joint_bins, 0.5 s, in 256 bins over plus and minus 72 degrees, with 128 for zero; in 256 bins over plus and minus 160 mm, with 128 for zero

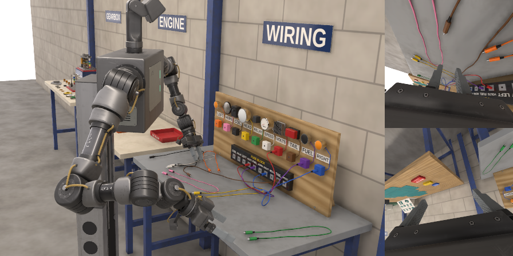R joints -18 37 33 115 -58 -20 52, 448 -474 233, 80 22 -57, -27 96 0, 110. L joints -38 85 -33 104 7 12 51, 261 482 102, 42 -47 -77, 66 74 -9, 30. Torso joints 936. Base. Camera 479 -1631 865, -12 96 -27, 99 13 3

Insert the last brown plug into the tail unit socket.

128 128 128 128 128 128 128 255 129 117 122 115 127 138 100 70 128 128 128 128
